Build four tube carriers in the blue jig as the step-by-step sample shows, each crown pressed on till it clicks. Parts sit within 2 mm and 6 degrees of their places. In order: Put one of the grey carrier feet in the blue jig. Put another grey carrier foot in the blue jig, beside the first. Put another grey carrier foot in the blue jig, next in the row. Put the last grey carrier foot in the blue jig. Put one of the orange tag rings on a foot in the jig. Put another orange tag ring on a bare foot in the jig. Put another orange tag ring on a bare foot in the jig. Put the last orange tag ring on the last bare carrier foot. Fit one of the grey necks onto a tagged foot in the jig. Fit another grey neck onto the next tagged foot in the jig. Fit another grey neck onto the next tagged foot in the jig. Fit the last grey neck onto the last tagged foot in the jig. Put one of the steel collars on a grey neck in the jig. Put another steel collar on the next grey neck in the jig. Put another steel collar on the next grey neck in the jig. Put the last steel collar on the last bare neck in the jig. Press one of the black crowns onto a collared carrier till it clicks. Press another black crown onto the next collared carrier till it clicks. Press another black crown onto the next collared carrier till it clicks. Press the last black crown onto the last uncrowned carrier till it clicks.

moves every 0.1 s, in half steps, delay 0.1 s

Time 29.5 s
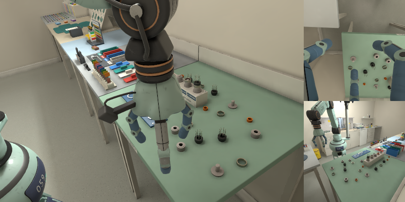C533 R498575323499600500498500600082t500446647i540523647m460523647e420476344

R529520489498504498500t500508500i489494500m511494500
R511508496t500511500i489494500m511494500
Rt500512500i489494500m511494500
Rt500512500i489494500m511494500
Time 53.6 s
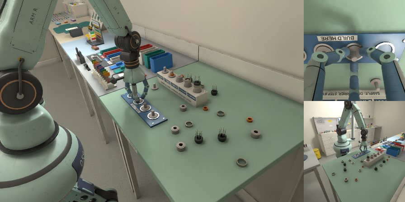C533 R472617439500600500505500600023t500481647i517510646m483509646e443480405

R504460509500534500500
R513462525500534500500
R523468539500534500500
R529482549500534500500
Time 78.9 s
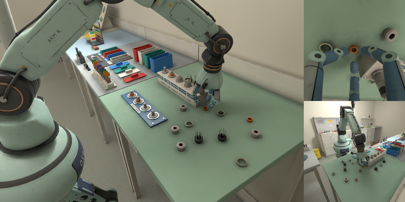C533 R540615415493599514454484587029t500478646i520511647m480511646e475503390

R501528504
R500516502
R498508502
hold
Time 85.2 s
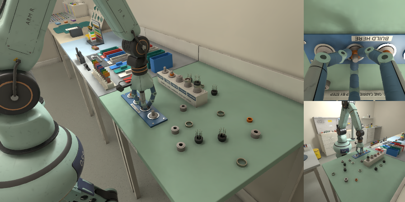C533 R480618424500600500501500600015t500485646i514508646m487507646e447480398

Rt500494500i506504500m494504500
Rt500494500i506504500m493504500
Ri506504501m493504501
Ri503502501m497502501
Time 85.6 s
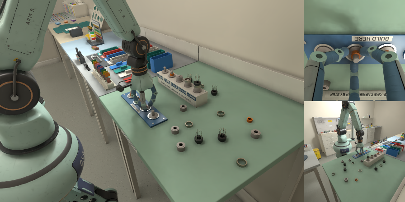C533 R480618424500600500501500600028t500479646i520511646m481511646e447480398

R500492500i500500501m500500501
R500474500i498499500m501499500
R507454497
R520440494
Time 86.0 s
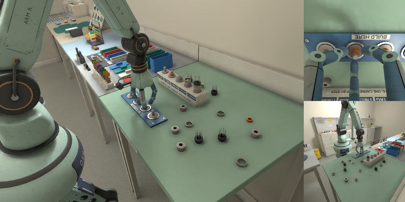C533 R480614424500600500501500600030t500478646i521512647m480511647e445478397

R546440485m501500500
R574452476
R594470470
R602486467
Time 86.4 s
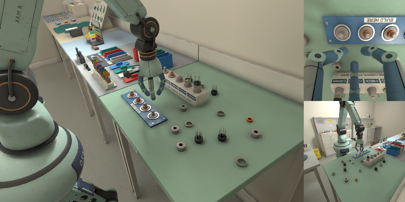C533 R492603420500600501501499600029t500478646i520511647m480511647e442475391

R605496466
R605504464
R603510465498500498500
R603514465
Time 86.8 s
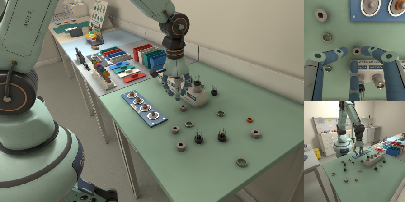C533 R515602412499600500501500600029t500478646i520511647m481511647e453481390

R600518467
R603520465
R600522467
R600524467
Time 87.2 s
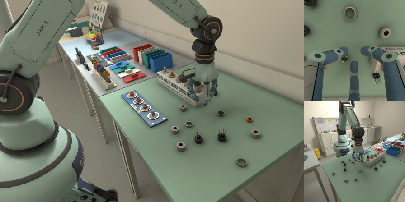C533 R537606405499600500501500600029t500478646i520511647m481511647e467493388

R600526467
R600528467
R594526470
R585524474
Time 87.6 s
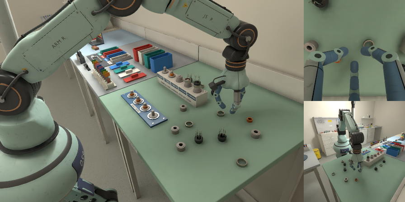C533 R559611397499600500501500600029t500478646i520511647m481511647e481510386

R568520477
R550516483
R531510490
R513504496
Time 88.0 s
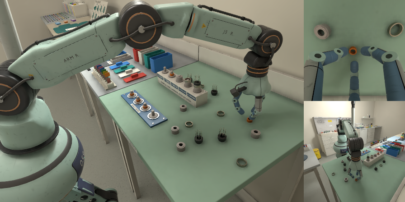C533 R573615393499600500501500600029t500478646i520511647m481511647e489529383

hold
hold
hold
R500518502
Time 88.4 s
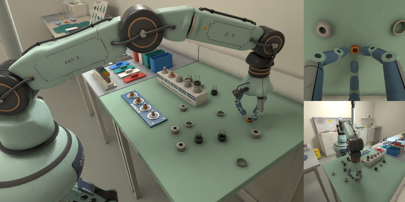C533 R574616393500600500501500600029t500478646i520511647m481511647e490532383

R500534502
R500532502
R500518500
R498508500
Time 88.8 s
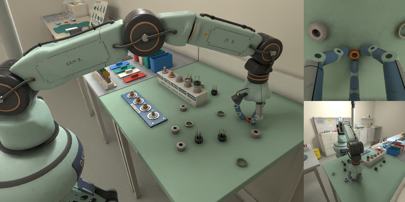C533 R574621393500600500501500600029t500478646i520511647m481511647e491534383

hold
hold
Rt500504500i496498500m504497500
hold
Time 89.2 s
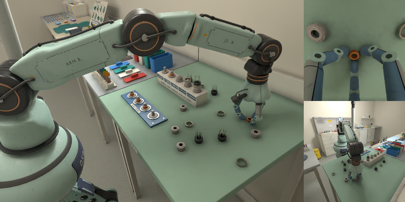C533 R574621393500600500501500600029t500478646i519511646m481511647e491534383

Ri496498500m504497500
Rt500504500i496498500m505498500
Ri496498500m504498500
Rt500504500i496498500m504498500
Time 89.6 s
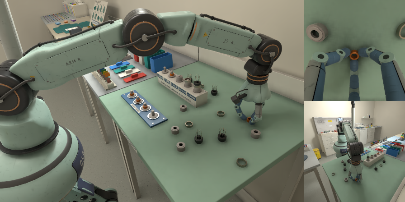C533 R573621393500600500501500600018t500483646i515509646m485508647e491534383

Rt500502500i499499500m502499500
Rt500502499i497498498m504498498
Rt500505497i492495495m508495495
Rm509495495
R500500500i493496496m508496496
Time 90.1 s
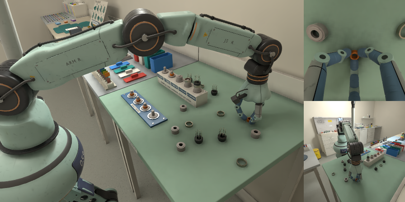C533 R573621393500600500501500600015t500484646i514508646m487507646e491534383

R498490500
R491480502i493497497m507496497
R470476506t500505498
R445476512
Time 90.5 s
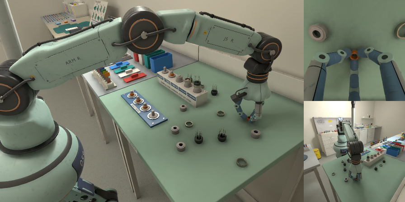C533 R573619393500600500501500600014t500484646i513507646m487507646e490532383

R422478515
R409480519
R402484520
R400486519
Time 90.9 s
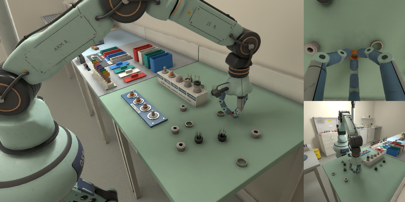C533 R557615396501600500501500600014t500484646i513508646m487507646e481511385

R398488521
R398490521
R400490519
R400490519
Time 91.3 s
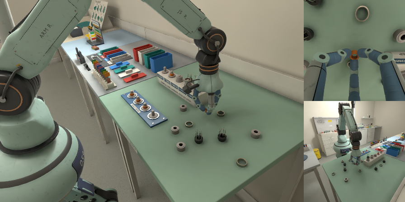C533 R535612401501600500501500600014t500484646i513508646m487507646e469494387

R400492521
R400492521
R400492521
R402492520
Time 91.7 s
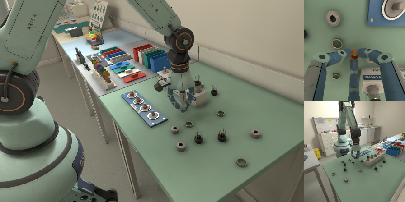C533 R513610405501600500501500600014t500484646i513508646m487507646e457483388

R411492517
R424494516
R443496511
R462498509
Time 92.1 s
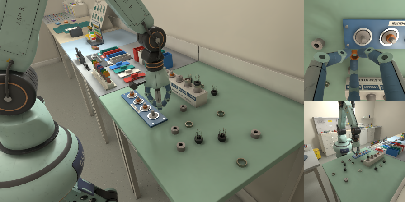C533 R493609409501600500501500600014t500484646i513508646m487507646e446476388

R481500504
R494500501
hold
hold
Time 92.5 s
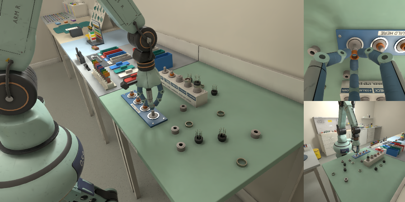C533 R488608410500600500501500600014t500484646i513508646m487507646e443475388

R500512502i494496497m508497496
R500522502
R500520502
R500516500
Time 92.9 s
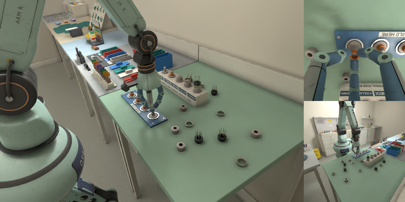C533 R487611411500600500501500600014t500484646i514507646m488507646e445476389

R500520500
R500528500
R500528500
R500520500t500504498i495497498m505497497
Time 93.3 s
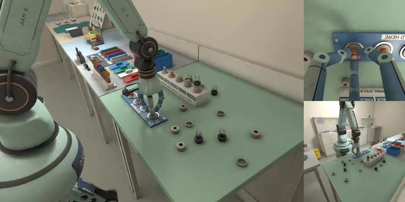C533 R487616411500600500501500600014t500484646i514507646m488507646e448478391

R500510500t500501499i498499499m502499499
Rt500499500i501501500m499501500
R500502500t500497500i503502500m497502500
Rt500495500i505503500m496503500
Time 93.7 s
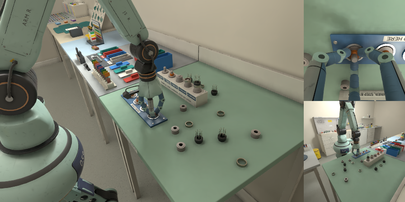C533 R488618411500600500501500600016t500483646i514508646m487508646e450480392

Rt500490500i509506500m489506500
Rt500492501i510507501m488507501
Ri508505501m489506501
R500498500i502501501m497502501
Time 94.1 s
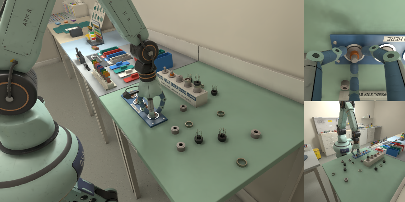C533 R487618411500600500501500600036t500474646i523513646m477513646e450480392

R500484500500496500500m501499500
R500466498500492500500
R506448489500488500500
R513440474500484500500
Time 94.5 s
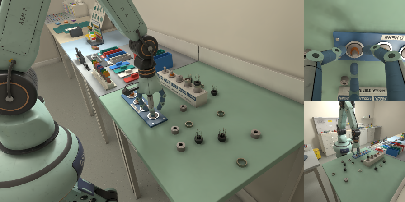C533 R488613410500600500497500600038t500473647i524513647m476514647e447478390

R527452446500482500500
R540474422500482500500
R546494409500480502500
R545510407498480500500
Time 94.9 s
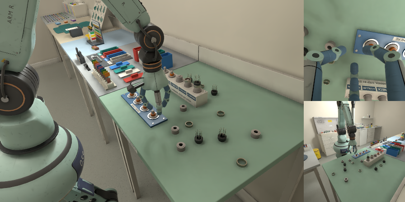C533 R494605397500600501483499599038t500473647i523513647m477513646e442474383

R544522409498482500500
R542528410498482500500
R540528420498480500500
R534526433498482500500
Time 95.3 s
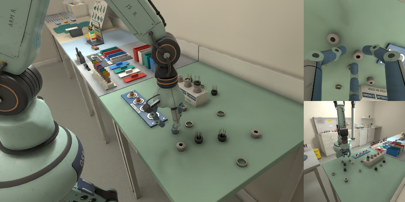C533 R504609378499600501469499595038t500473647i523513647m477513646e450477377

R525522448498486498500
R517516465498490498500
R510510482
hold
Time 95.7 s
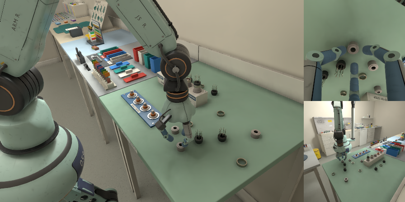C533 R509613368500600500460500592038t500473647i523513647m477513646e456481372

hold
hold
hold
R500518502
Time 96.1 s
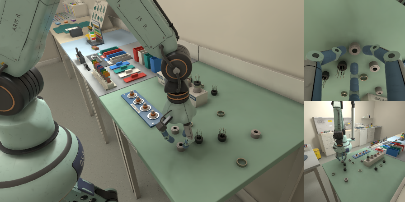C533 R509614367500600500460500592038t500473647i523513647m477513646e457482372

R500534502
R500534502
R500524500
R498514500
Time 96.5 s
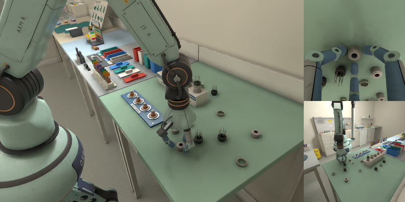C533 R509620368500600500460500592038t500473647i523513647m477513646e460485372

hold
hold
Rt500505500i495497500m504498500
hold
Rt500505500m504498500
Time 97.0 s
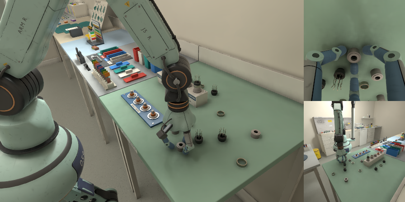C533 R509621368500600500460500592036t500474647i523513647m477513646e462486372

Rt500505500i495497500m504498500
Rt500505500i495497500m504498500
Rt500505500i495497500m504498500
Rt500502499i497499499m502499499
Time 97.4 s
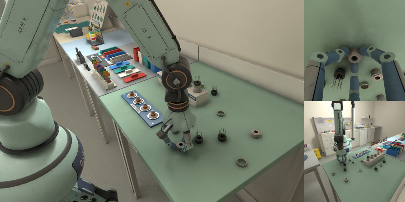C533 R509621368500600500460500592025t500480647i517510647m481511647e462485372

Rt500505497i493496496m506496497
Rt500508496i489494494m510494495
Rt500509495i488493493m512494494
R500498500t500509496i489493494
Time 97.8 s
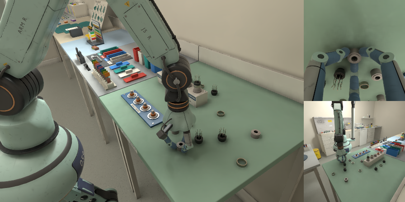C533 R509621368500600500460500592023t500481646i516510647m482510647e462485372

R500488502500504500500
R499478506500508500500t500508497i490493495m511494495
R489472522500512500500
R477472542500516500500
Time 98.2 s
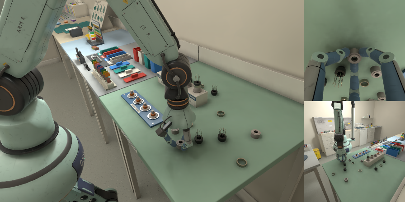C533 R509618368500600500463500593022t500482646i516509646m482510646e460484372

R469474563500518500500
R463478576502518500500
R459482582502518502500
R459484584502520502500
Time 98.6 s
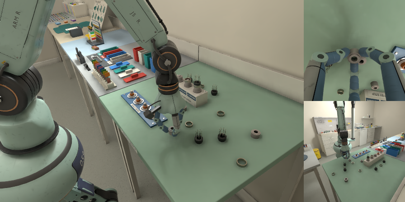C533 R502613381501600500475500597022t500481646i516509646m482510646e453479378

R459484584502520500500
R457486581502518500500
R463488574500518500500
R467492565500518502500
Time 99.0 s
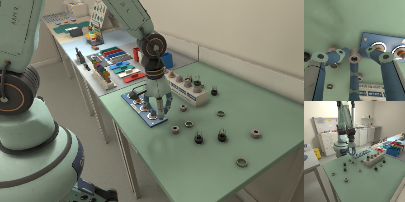C533 R493609399500600500489500599022t500481646i516509646m482510646e446476384

R476494550502514502500
R485496534502510500500
R492498519
hold
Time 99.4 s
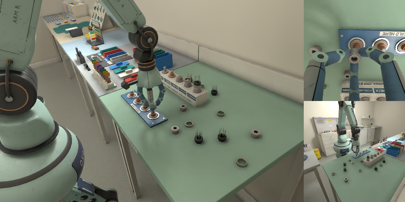C533 R488608410500600499500501600022t500481646i516509646m482510646e443475388

R500500500
hold
R500504498502500498500
R494524497507500487500
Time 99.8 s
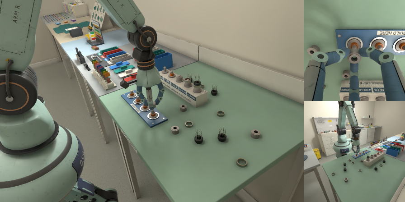C533 R487608411500600500500500600022t500481646i516509646m482510646e443475388

R489542494511500476500
R491534496510500482500
R496518499
R504508503
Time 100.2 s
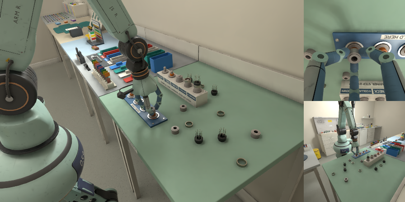C533 R486614410512599506500494600022t500481646i516509646m482510646e443475388

R509504504500500502500
R509504504493500513500
R506504503487500524500
R502504500490500518500
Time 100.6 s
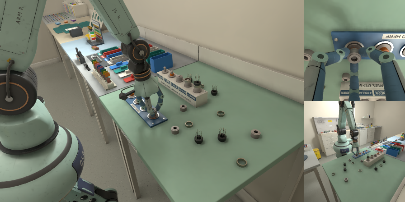C533 R487615411508600504500496600022t500481646i516509646m482510646e446477390

R498504500
R498502500
hold
hold
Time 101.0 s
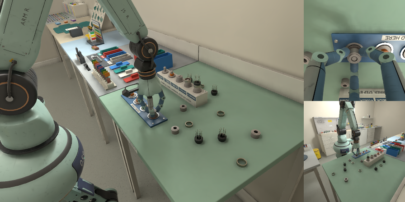C533 R487616411500600500501500600022t500481646i516509646m482510646e449479391

R500506500
R500512500t500506497i492495496m508496496
Rt500502499i497498499m503499499
Rt500499500i501501500m499501500
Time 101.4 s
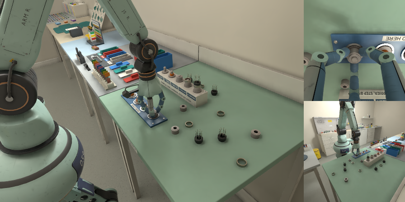C533 R487617411500600500501500600022t500481646i516509646m482510646e450479391

Rt500497500i503502500m497502500
Rt500495500i504502500m496502500
Rt500493500i507504500m494503500
Rt500495500i505503500m497502500
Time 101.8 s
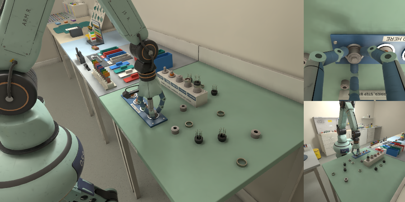C533 R487618411500600500501500600030t500477646i519511647m479512646e450479392

Ri503502500
R500498500
R500484500
R503466496
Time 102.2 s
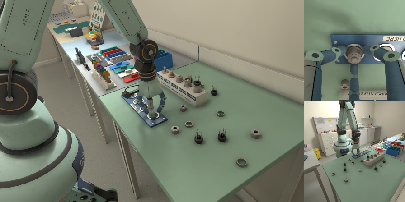C533 R487617411500600500501500600037t500473646i523513647m477513646e450479391

R513454484
R527452467
R548474442
R561500426
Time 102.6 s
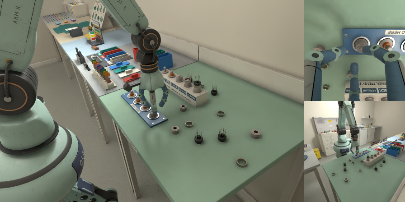C533 R492608406500600500500500600037t500473646i523513647m477513646e444475387

R561518428
R551526439
R538524454
R527518469
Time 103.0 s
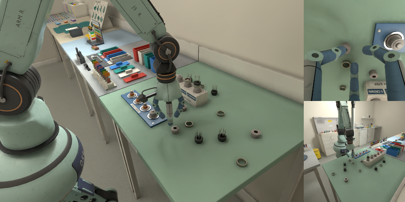C533 R504612391499600501501499600037t500473646i523513647m477513646e452479382

R513510484
hold
hold
hold
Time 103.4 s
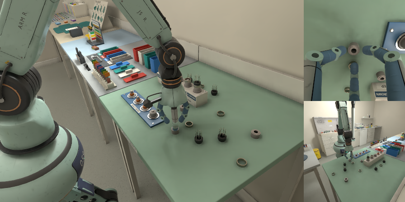C533 R506614388500600500501500600037t500473646i523513647m477513646e455481381

R502518498
R502534498
R502534498
R500524500
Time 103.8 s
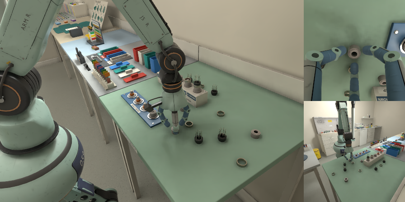C533 R506618388500600500501500600037t500473646i523513647m477513646e458483381

R500512500
hold
R500500500
Rt500504500i496497500m504498500
hold
